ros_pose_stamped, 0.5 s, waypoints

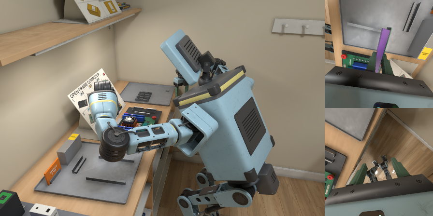R 410 -221 113, 0 0 -100, -33 -94 0, 70. L 442 395 152, 0 1 -100, 89 45 0, 15. Base. Camera -310 963 786, 52 -70 -50, -80 -60 2
right_pose: {position: {x: 0.4099, y: -0.2207, z: 0.1131}, orientation: {x: 0.986, y: -0.169, z: -0.001, w: 0.001}}
right_gripper: {position: 0.0696}
left_pose: {position: {x: 0.4422, y: 0.3954, z: 0.1519}, orientation: {x: -0.524, y: -0.852, z: -0.004, w: 0.002}}
left_gripper: {position: 0.0150}
base: {forward: 0.0000, left: 0.0000, turn_left: 0.000}

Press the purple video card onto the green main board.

right_pose: {position: {x: 0.4098, y: -0.2210, z: 0.1130}, orientation: {x: 0.986, y: -0.169, z: -0.001, w: 0.001}}
left_pose: {position: {x: 0.4019, y: 0.2051, z: 0.1603}, orientation: {x: -0.534, y: -0.845, z: 0.003, w: 0.002}}
left_gripper: {position: 0.0000}
